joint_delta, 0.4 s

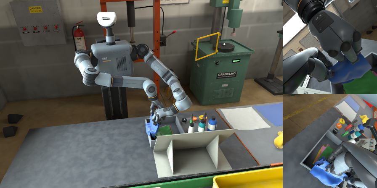R joints 87 16 -87 87 84 -61 9, 474 168 977, -6 -36 -93, 17 91 -37, 0, tips 16 35 125, 24 52 125, 6 51 126, -14 42 56. L joints 34 39 -20 80 104 -89 -76, 560 153 974, -6 -36 -93, 17 91 -37, 0, tips 17 -37 124, 24 -54 126, 6 -52 124, -14 -43 56. Torso joints 739. Base. Camera 1518 -222 1782, -83 25 -50, 30 95 -4

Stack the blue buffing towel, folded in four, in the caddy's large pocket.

R492444497430496509485499t505532486i499485493m500485491r500500501 L506503504452499482459500t504471487i499517493m500512493r500500500 B500500500
